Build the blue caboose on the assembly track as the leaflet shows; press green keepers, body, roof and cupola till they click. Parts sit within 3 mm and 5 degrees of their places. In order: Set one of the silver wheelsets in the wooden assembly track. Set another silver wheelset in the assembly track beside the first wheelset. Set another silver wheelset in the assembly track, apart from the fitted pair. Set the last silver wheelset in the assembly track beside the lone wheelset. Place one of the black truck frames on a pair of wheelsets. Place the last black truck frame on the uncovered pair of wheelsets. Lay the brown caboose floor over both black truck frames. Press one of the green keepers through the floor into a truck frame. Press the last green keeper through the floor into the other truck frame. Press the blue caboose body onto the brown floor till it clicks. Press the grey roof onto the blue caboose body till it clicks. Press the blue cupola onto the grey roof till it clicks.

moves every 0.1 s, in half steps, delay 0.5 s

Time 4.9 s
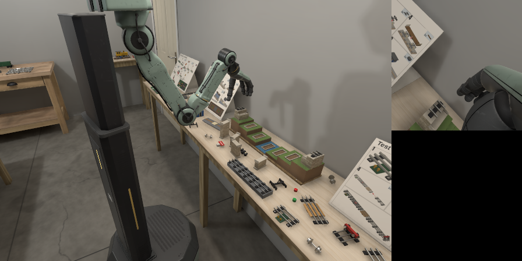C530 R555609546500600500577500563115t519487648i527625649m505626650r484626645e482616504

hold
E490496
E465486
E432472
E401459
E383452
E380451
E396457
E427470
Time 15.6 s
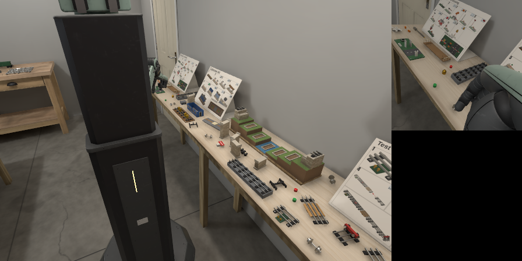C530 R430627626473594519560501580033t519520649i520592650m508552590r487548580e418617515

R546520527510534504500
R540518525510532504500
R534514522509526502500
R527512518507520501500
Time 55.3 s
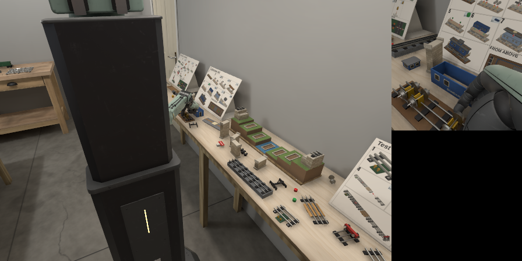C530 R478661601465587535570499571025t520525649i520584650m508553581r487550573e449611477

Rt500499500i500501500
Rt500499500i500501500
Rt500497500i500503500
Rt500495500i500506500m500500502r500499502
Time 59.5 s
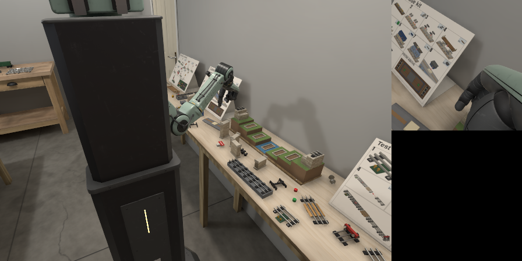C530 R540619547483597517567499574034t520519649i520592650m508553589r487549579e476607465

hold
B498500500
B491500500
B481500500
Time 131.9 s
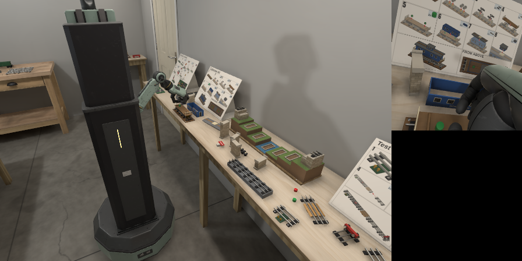C530 R467650620499597526600499506008t523537629i524576630m508552589r486548579e381646559

R518490495490476499500
R520486496489470498500
R521484495488468495500
R523484496488468495500
R523486496488468495500
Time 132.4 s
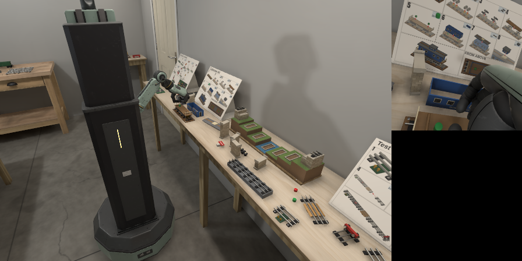C530 R469649620497597522599500514011t522535629i524577630m508553589r486548580e385645561

R521486495488470495500
R521486495491470495500
R521486495490468493500
R521486495490468493500
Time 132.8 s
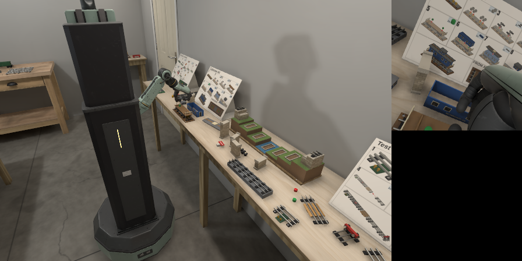C530 R473646619496599513593499536011t522535628i524577630m508553589r486548580e392644563

R521486495491468492500
R518486495491468492500
R518484495491470492500
R520486494493470490500
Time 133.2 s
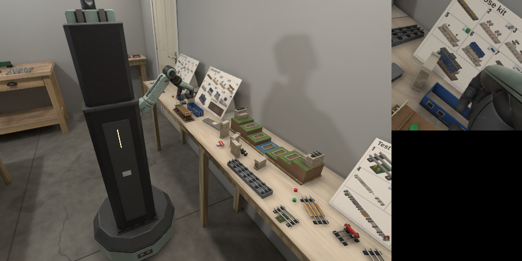C530 R479643617498600504582499558011t522535628i524577630m508553589r486548580e400641565

R520486494494468489500
R520488494495470490500
R518488495494474492500
R513490495495476493500
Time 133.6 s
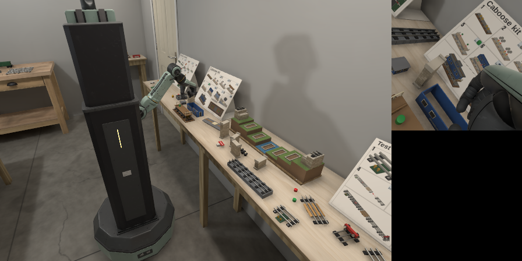C530 R483640616504600496565500576011t522535628i524577630m508553589r486548580e406639566

R511490497498480493500
R508492497500486494500
R504496498
R501500499
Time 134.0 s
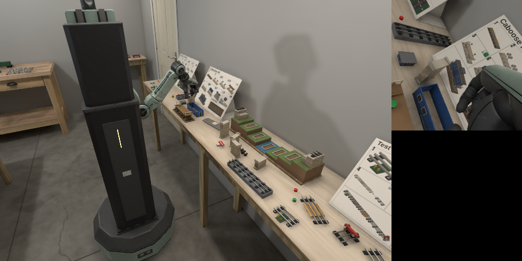C530 R488637614513599494545500589011t522535628i524577630m508553589r486548580e412636567

hold
hold
hold
B498500500
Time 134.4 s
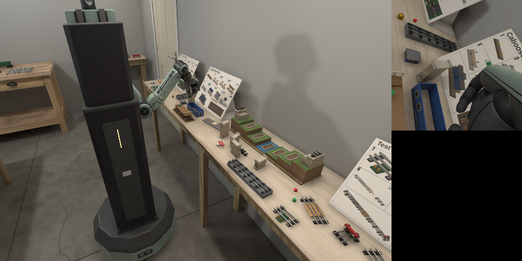C530 R490635614519598494533499594011t522535628i524577630m508553589r486548580e414635566

B494500500
B490500500
B485500500
B481500500
B477500501
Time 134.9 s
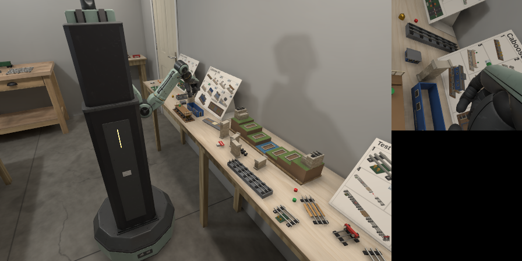C530 R491635614519598494533499594011t522535628i524577630m508553589r486548580e414635566

B473500501
B469500501
B466500501
B462500501
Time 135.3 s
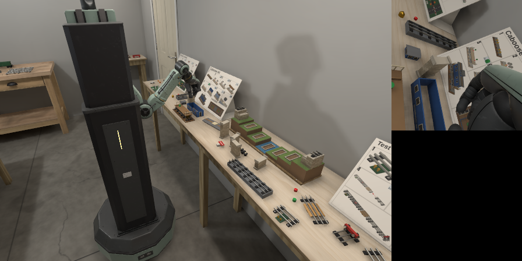C530 R493635609519598494533499594011t522535628i524577630m508553589r486548580e417635560

B459500501
B455500501
B452500501
B449500501
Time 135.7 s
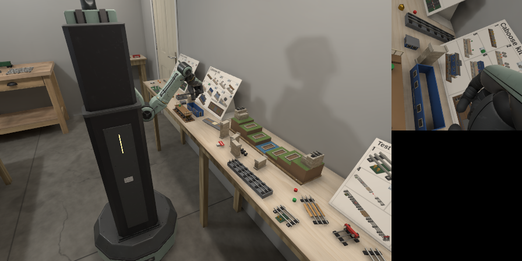C530 R498635598519598494533499594011t522535628i524577630m508553589r486548580e423635548

B447500501
B444500501
B442500501
B440500501
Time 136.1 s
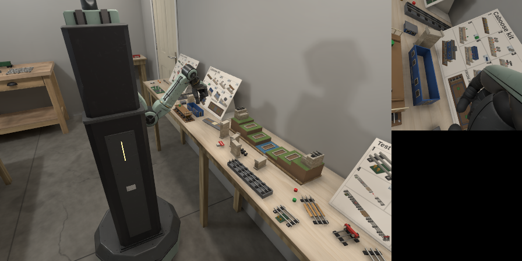C530 R506635581519598494533499595011t522535628i524577630m508553589r486548580e431635530

B439500501
B437500501
B436500501
B435500501
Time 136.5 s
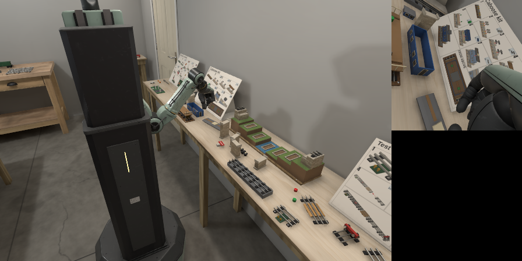C530 R516635559519598494532499595011t522535628i524577630m508553589r486548580e441635508

B435500501
B433500502
B433500502
B434500501
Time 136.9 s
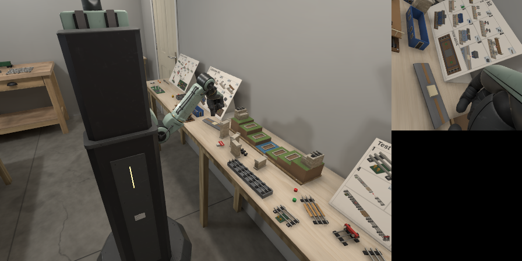C530 R529635531519598494532499595011t522535628i524577630m508553589r486548580e453635483

B435500501
B436500501
B437500501
B437500501
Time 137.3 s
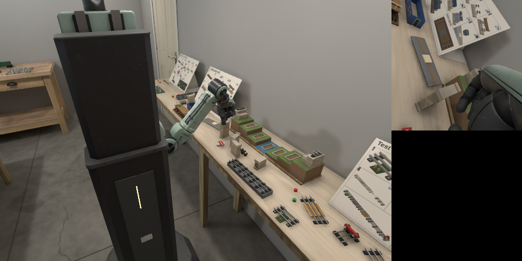C530 R540635508519598494532499595011t522535628i524577630m508553589r486548580e465635456

B438500501
B441500501
B443500501
B446500501
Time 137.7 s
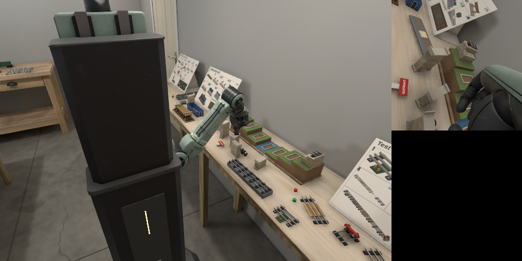C530 R552635482519598495531499595011t522535628i524577630m508553589r486548580e478635430

B449500501
B451500501
B453500501
B456500501
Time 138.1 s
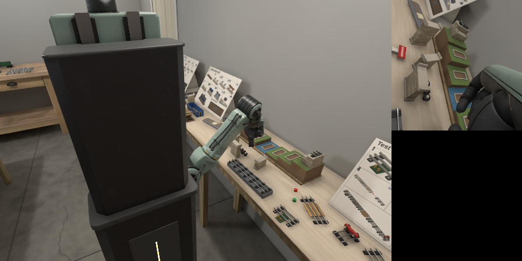C530 R563635458519598495531499595011t522535628i524577630m508553589r486548580e489635406

B460499501
B464499501
B468500499
B471500498
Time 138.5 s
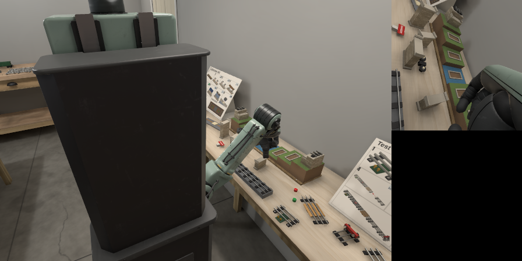C530 R573635438519598495531499595011t522535628i524577630m508553589r486548580e499635387

B475500500
B479500500
B483500500
B487500500
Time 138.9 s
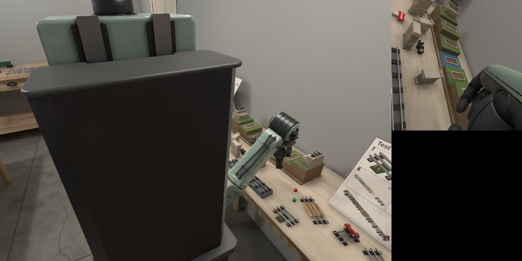C530 R580635423519598495530499595011t522535628i524577630m508553589r486548580e506635372

B492500500
B496500500
hold
hold
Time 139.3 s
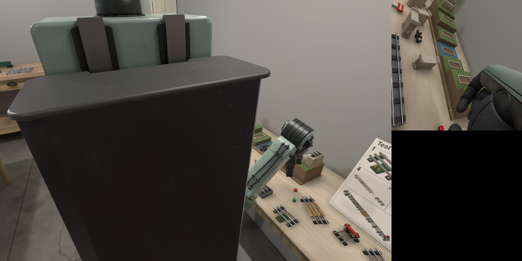C530 R585635413519598495531499595011t522535628i524577630m508553589r486548580e510635363

hold
hold
R501502499
R504512499500494497500
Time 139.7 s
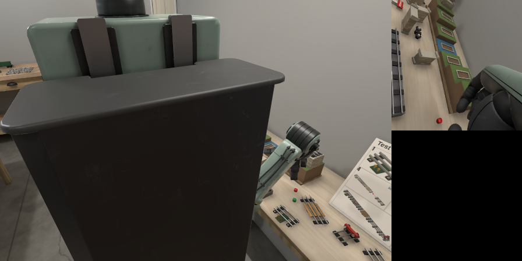C530 R587635410519598495531499595011t522535628i524577630m508553589r486548580e511635361

R510522498499486496500
R516532496499482493500
R520540494498480490500
R520546494498476490500
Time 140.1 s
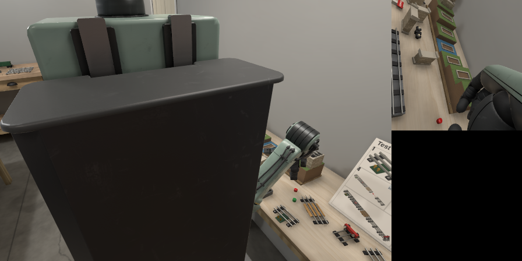C530 R586635411519598495531499595011t522535628i524577630m508553589r486548580e511635361

R520546494497474489500
R520542494498476490500
R517536494500480492500
R513528496501484493500
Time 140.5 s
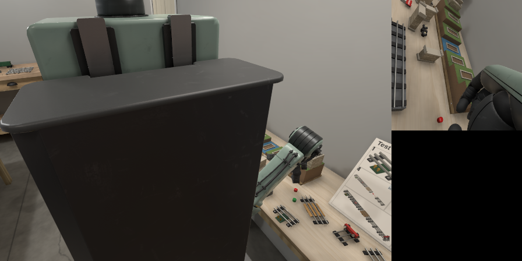C530 R590642410524597496518499598011t522535628i524577630m508553589r486548580e510636359

R508520497500488494500
R504510499
hold
R500500500
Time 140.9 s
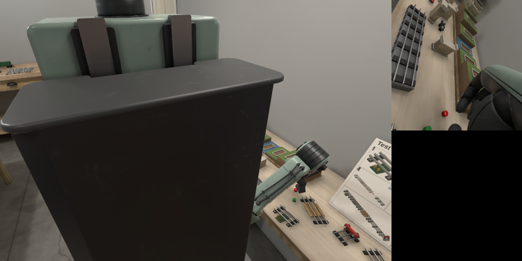C530 R594651409531595500501500600011t522535628i524577630m508553589r486548580e509637357

hold
R500504500
R499520501
R497536503
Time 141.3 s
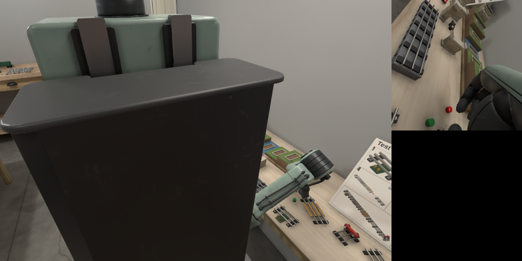C530 R596654409534594502494500600011t522535628i524577630m508553589r486548580e509637357

R497540503
R497538503501500499500
R499532501
R500528500t500502500i500498500
R500520500t500505500i500495500
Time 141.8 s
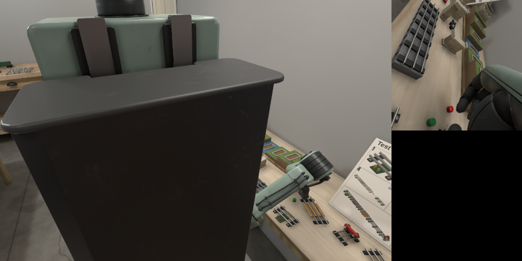C530 R596657409534594502494500600011t522535628i524577630m508553589r486548580e508638356

R500514500
Ri501495500
Ri501495500
Rt500496500i501495500
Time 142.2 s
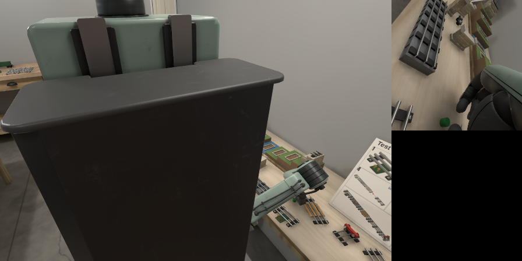C530 R596665409534594502494500600011t522535628i524577630m508553589r486548580e505639356

Ri500495500
Ri500495500
Ri500495500
Rt500501500i500499500
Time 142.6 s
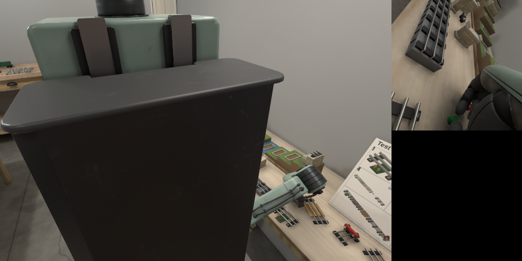C530 R596668409534594502494499600003t523540629i524572631m508553589r486548580e504639355

Rt500504499i500498498m500500499r500500498
Rt500503500i501498500m500500501r500501500
Rt500501500i500499500
Rt500502499i500497499m500500499r500500499
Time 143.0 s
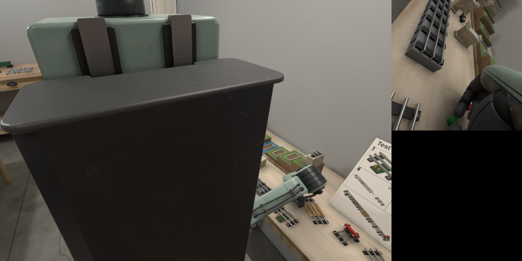C530 R596668409534594502494499600004t522536628i525565631m508552589r486548580e504639355

Rm500499496r500500496
R500500500t500504498i501495498
R500488500t500505498m500500496r500500496
R500470500i501494498m500500496r500500497
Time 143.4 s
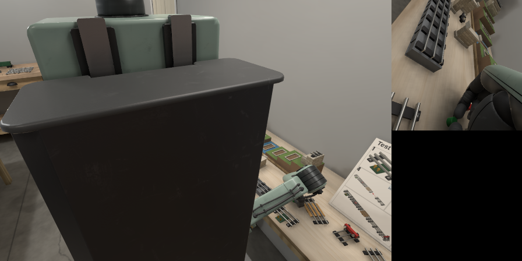C530 R596668409534594502494499600002t522538629i525565631m508552589r486549579e504639355

R499452501t501506498m500500496r500500497
R496438501500502500500m500500496r500501497
R483424509500506500500
R472416517499510501500m500500496r500501497
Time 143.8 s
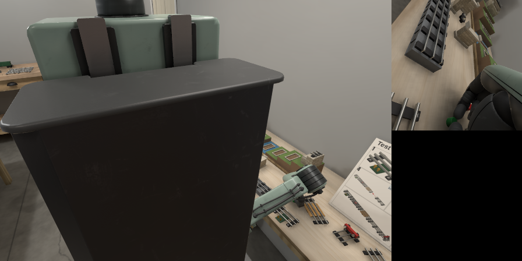C530 R596668409534594502494500600001t522538629i525564631m508552586r487549576e504639356

R461412523499514501500r500501497
R455414526500516500500m500501497r500501497
R458424526500514500500m500501498r500501498
R462436522501514501500
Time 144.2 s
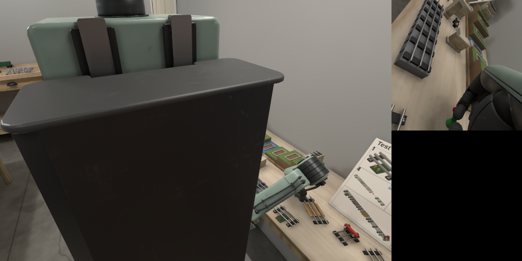C530 R594654410535594502497499600001t522538629i525563631m508552581r486550572e507638357

R469450517500512503500m500501499r500501499
R479462513499508501500
R489478509
hold
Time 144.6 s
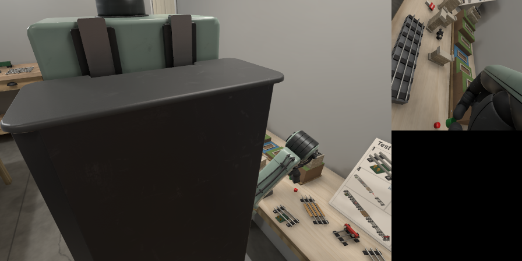C530 R586637415535594498506500600001t522538629i525563631m508553577r486551568e508637362

hold
hold
hold
B502500500
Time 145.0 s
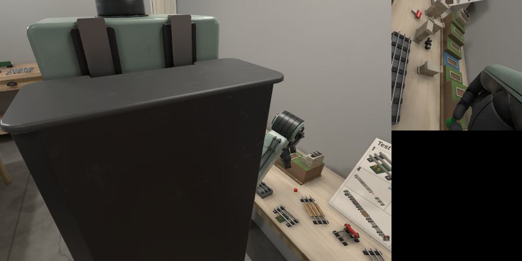C530 R580627418534594495514500599002t522538629i525563631m508554576r486552567e510635365

B507500500
B513500500
B517500500
B522500499
B527500499
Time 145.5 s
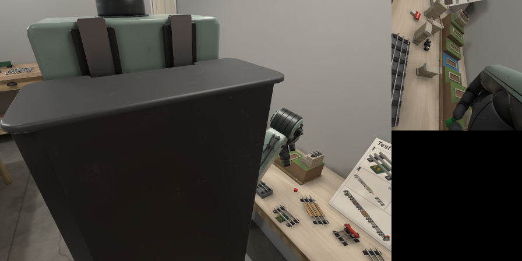C530 R580626418534594495514500599002t522538629i525563631m508554576r486552567e510635366

B532500500
B536500500
B540500499
B544500499
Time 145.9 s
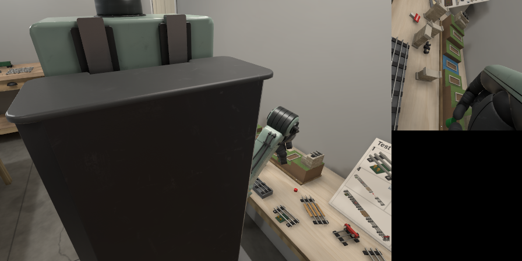C530 R577626425534594495514500599002t522538629i525563631m508554576r486552567e507635372

B548500499
B551500499
B554500499
B556500499
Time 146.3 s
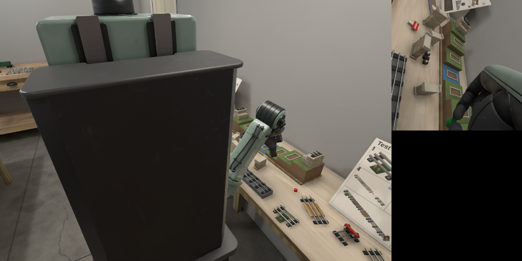C530 R571626437534594495514500599002t522538629i525563631m508554576r486552567e500635386

B559500499
B561500499
B563500499
B564500499
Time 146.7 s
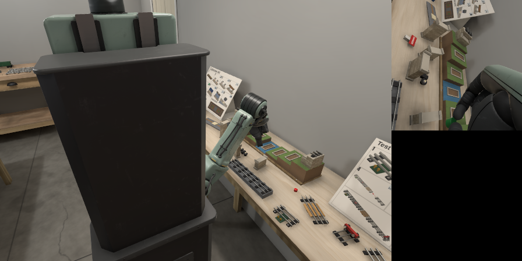C530 R562626456534594495514500599002t522538629i525563631m508554576r486552567e490635406

B565500499
B565500499
B565500499
B564500499
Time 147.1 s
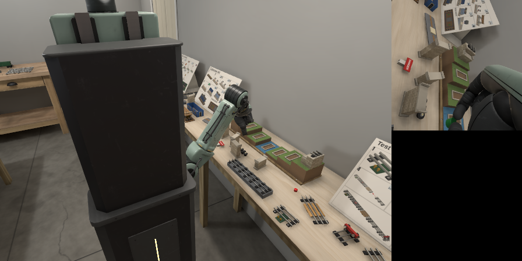C530 R550626480534594495515500599002t522538629i525563631m508554576r486552567e478635431

B564500499
B563500499
B562500499
B559500499
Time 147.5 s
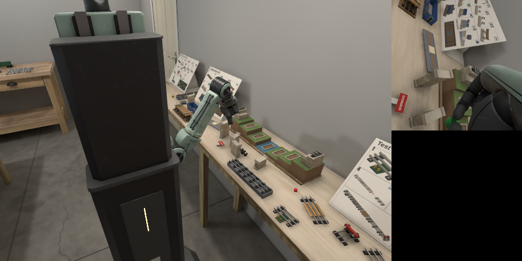C530 R538626506534594495515500599002t522538629i525563631m508554576r486552567e466635457

B557500499
B554500499
B551500499
B548500499
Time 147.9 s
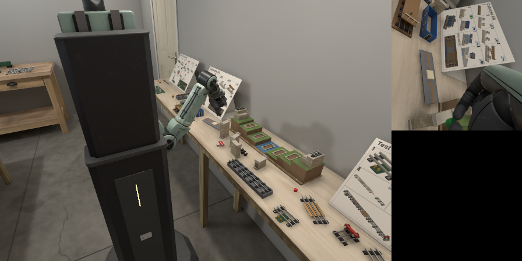C530 R526626531534594495515500599002t522538629i525563631m508554576r486552567e454635482

B545500499
B541500499
B536500499
B532500500
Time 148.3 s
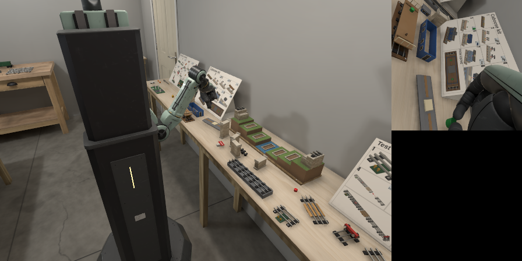C530 R515626553534594495515500599002t522538629i525563631m508554576r486552567e444635504

B528500500
B523500500
B518500500
B513500500
